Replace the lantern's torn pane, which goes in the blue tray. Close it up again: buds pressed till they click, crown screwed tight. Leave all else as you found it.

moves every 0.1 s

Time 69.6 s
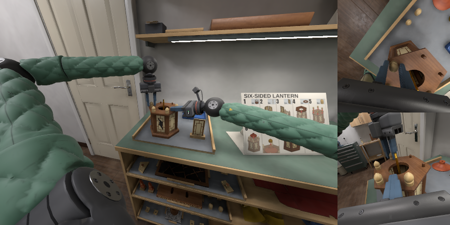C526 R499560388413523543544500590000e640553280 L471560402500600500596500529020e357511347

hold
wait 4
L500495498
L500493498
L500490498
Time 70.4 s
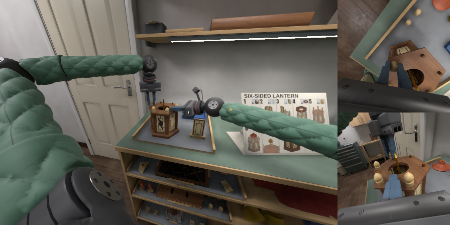C526 R499560388413523543544500590000e640553280 L471559402500600500596500529019e357510347

L500491499
hold
hold
hold
L500492499
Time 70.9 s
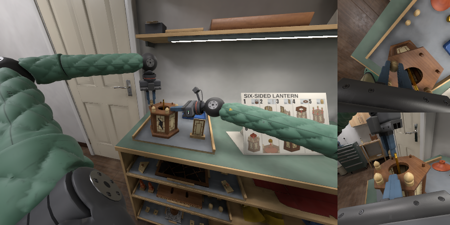C526 R499560388413523543544500590000e640553280 L471557402500600500596500529019e357510347

L500486501
L504484512
L509488526
L512498538
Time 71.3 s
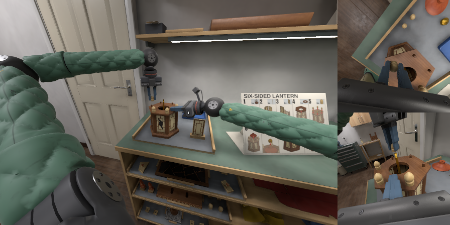C526 R499560388413523543544500590000e640553280 L472552407500600500596500529019e361509350

L514509544
L514516546
L514520546
L514524544
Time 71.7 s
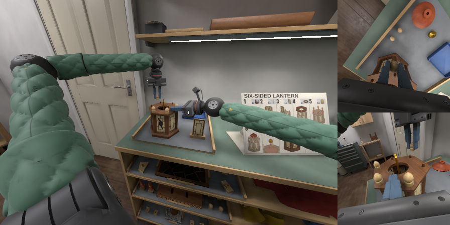C526 R499560388413523543544500590000e640553280 L478558426499600499596501529019e371507360

L514529542
L512535538
L510540532
L508545524
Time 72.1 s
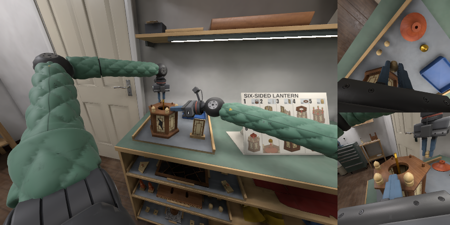C526 R499559388413523543544500590000e640553279 L483572443499600499596501529019e381507368

L506547518
L503548511
L502544505
L501533501
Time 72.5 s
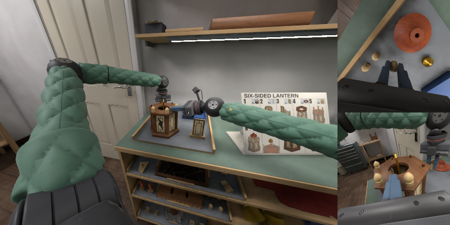C526 R499559387413523543544500590000e640553279 L484592448500600500596501529019e385511373

L500521499
L499509498
L499502498500500500514
hold
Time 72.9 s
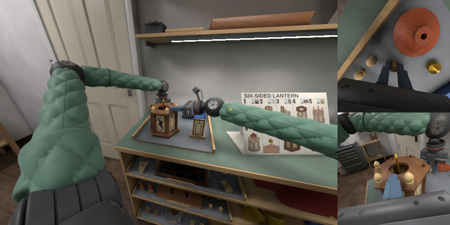C526 R499559387413523543544500590000e640553279 L485598448500600500596500529019e386513374

L500499499
hold
hold
hold
L500483499
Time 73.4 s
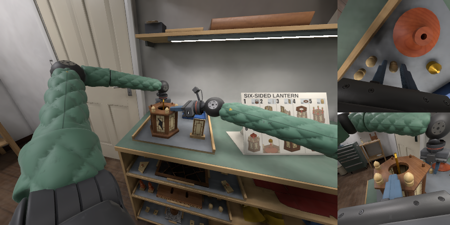C526 R499559387413523543544500590000e640553279 L485598448500600500596500529033e386513375

L500467498
L499453494500501500500
L498448489500503500500
L497447480500504500500
